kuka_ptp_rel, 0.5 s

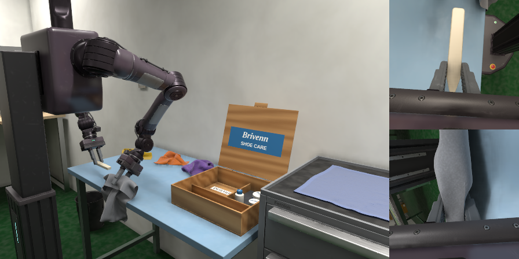R joints 74 4 -131 83 -55 32 -101, 207 -29 48, -71 0 -71, 71 0 -71, 26. L joints 59 83 -113 117 -29 3 22, 262 241 73, 0 -50 -87, -100 -1 0, 23. Torso joints 861. Base. Camera -363 -1035 523, 71 68 -21, 69 -72 0

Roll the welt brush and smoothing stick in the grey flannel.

R: PTP_REL {A1 0.20, A2 -1.18, A3 0.00, A4 -4.10, A5 -1.65, A6 2.63, A7 -2.68}
R: GRIP(16.1)
L: PTP_REL {A1 -0.54, A2 -0.24, A3 -0.26, A4 0.49, A5 0.73, A6 -0.81, A7 0.06}
L: GRIP(1.1)
